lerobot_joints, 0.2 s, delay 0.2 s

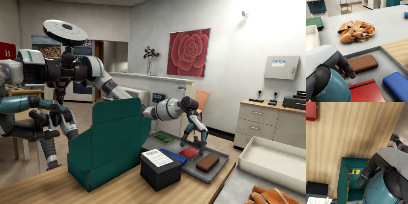R joints 109 55 -61 79 118 -93 145, 813 -294 1084, 24 93 -28, -42 -16 -89, 37, tips 22 18 153, 22 98 154, 8 54 93. L joints 75 26 -12 74 52 -75 10, 930 282 863, -2 -45 -89, -100 7 -1, 60, tips 22 -3 153, 21 -113 155, 9 -54 92. Torso joints 385. Camera 1272 -435 1238, -64 74 -20, 74 67 7
{"right_j1.pos": 108.5, "right_j2.pos": 55.3, "right_j3.pos": -61.4, "right_j4.pos": 78.7, "right_j5.pos": 117.9, "right_j6.pos": -93.1, "right_j7.pos": 144.6, "right_grip.pos": 31, "right_thumb_x.pos": 21.8, "right_thumb_y.pos": 18.4, "right_thumb_z.pos": 153.1, "right_index_x.pos": 21.5, "right_index_y.pos": 97.9, "right_index_z.pos": 154.5, "right_middle_x.pos": 8.4, "right_middle_y.pos": 54.0, "right_middle_z.pos": 93.3, "left_j1.pos": 74.6, "left_j2.pos": 26.4, "left_j3.pos": -12.0, "left_j4.pos": 74.2, "left_j5.pos": 52.3, "left_j6.pos": -74.7, "left_j7.pos": 10.4, "left_grip.pos": 51, "left_thumb_x.pos": 21.5, "left_thumb_y.pos": -2.8, "left_thumb_z.pos": 153.5, "left_index_x.pos": 21.3, "left_index_y.pos": -112.8, "left_index_z.pos": 155.1, "left_middle_x.pos": 8.7, "left_middle_y.pos": -54.0, "left_middle_z.pos": 92.5, "t1.pos": 385.3}

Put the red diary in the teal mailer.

{"right_j1.pos": 108.5, "right_j2.pos": 55.3, "right_j3.pos": -61.4, "right_j4.pos": 78.7, "right_j5.pos": 117.9, "right_j6.pos": -93.1, "right_j7.pos": 144.6, "right_grip.pos": 32, "right_thumb_x.pos": 21.8, "right_thumb_y.pos": 18.3, "right_thumb_z.pos": 153.1, "right_index_x.pos": 21.5, "right_index_y.pos": 98.1, "right_index_z.pos": 154.5, "right_middle_x.pos": 8.4, "right_middle_y.pos": 54.1, "right_middle_z.pos": 93.4, "left_j1.pos": 73.7, "left_j2.pos": 26.1, "left_j3.pos": -12.0, "left_j4.pos": 72.9, "left_j5.pos": 52.7, "left_j6.pos": -73.2, "left_j7.pos": 8.6, "left_grip.pos": 50, "left_thumb_x.pos": 21.6, "left_thumb_y.pos": -2.9, "left_thumb_z.pos": 153.5, "left_index_x.pos": 21.4, "left_index_y.pos": -112.4, "left_index_z.pos": 155.0, "left_middle_x.pos": 8.8, "left_middle_y.pos": -54.0, "left_middle_z.pos": 92.6, "t1.pos": 385.3}
